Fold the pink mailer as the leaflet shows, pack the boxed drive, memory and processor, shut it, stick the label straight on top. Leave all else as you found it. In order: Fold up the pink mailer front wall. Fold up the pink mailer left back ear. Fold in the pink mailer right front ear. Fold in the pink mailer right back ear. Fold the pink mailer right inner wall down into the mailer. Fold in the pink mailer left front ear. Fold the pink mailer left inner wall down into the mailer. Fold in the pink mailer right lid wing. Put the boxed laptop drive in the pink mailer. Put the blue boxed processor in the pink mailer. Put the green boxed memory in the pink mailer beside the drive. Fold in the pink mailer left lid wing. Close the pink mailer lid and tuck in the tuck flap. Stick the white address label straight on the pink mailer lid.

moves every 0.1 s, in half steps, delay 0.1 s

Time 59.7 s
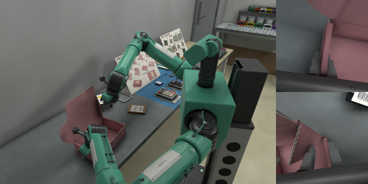C531 R454666481462592510547510588030e506593559 L433698425458588521546500589009e492640328

R543502560478496471500e539538590
R525500541488496482500
hold
hold
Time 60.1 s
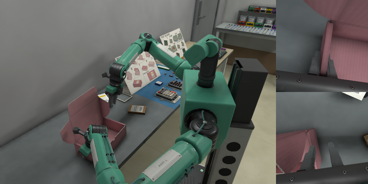C531 R463666492480598493546516587030e514600577 L433698425458588522546500589009e493640328

hold
hold
hold
hold
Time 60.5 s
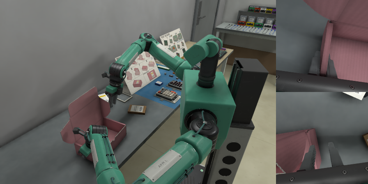C531 R463666492481598493547515587030e514600577 L434698425458588522546500589009e493640328

R497502499
hold
hold
hold
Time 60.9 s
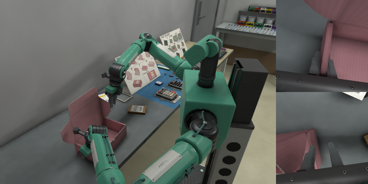C531 R462667492481598493547515587030e514600577 L434698425457588522546500589009e493640328

hold
R513506513501496497540 L501514502497500492521
R528516527504490495540 L502496503
R542524541504486492540 L507460500493500490500
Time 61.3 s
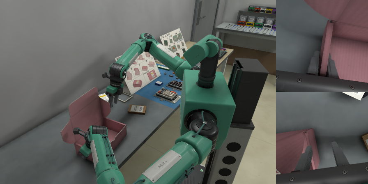C531 R464668493482598494545514588056e514601578 L434699425458588522546500589024e493640328

R555526552503486493535 L515418494491498487500
R565530560503488493500 L522394493489498481500
R568534565503488493500e547520555 L518394490489500473500e486446519
R565536565506488494500 L505432472502504467500
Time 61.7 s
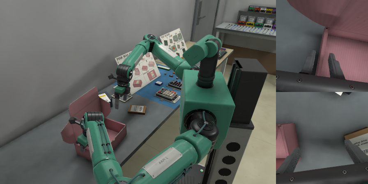C531 R476674505488599495536509593101e522605588 L436681423469594516545500589030e492634329

R566538566506488494500 L495472450515506466500
R566538562504486492500 L489492423523506465500
R562534557504486492500 L485492409525504466500
R552532549504488492500 L484492412525504466500
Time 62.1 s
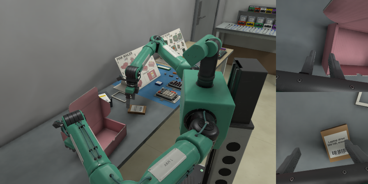C531 R489682518492600497528505596101e534611601 L435675413491596525547482587030e496632325

R541532540504488492500e532516522 L486494422525506466500
R524534525504488492500 L489494440524506467500
R511530509503488493500 L493494457523504470500e490510507
R504516502e491506497 L498498479514502481500e494502509
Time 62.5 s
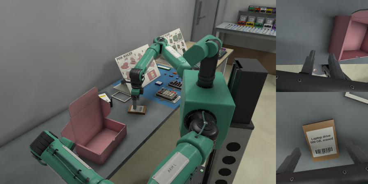C531 R498690526499600499518501598101e541615606 L432673395520587545540451577030e500636321

R503504501502498499500e493510497 L503500493
Re496506498
hold
L501500502
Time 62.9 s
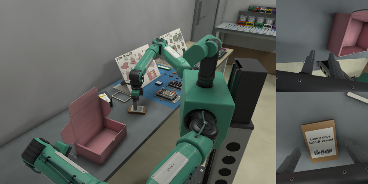C531 R498691526500600500515500599101e540616606 L432673393525584549538445575030e500636321

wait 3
R503498501
hold
hold
R504514499500500500489
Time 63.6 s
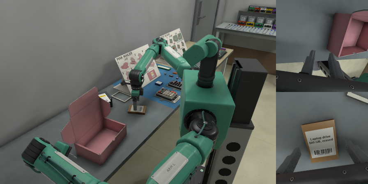C531 R498691526500600500515500599101e540616606 L431673393525584549538446575030e499636322

R504528499500502500500
R504532499
R504530499
R506526498
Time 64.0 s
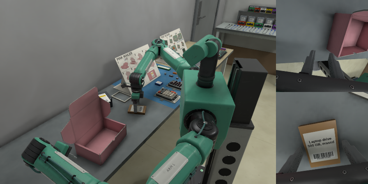C531 R498697526500600500516500599090e539618606 L431673393525584549538446575030e499636322

R504520499
R503510501
hold
hold
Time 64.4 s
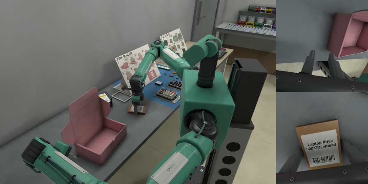C531 R499701526500600500516500599090e538621606 L431673393525584549538446575030e499636322

R503500501500500500497
hold
R502498499500500500497
hold
R501498502498500501497
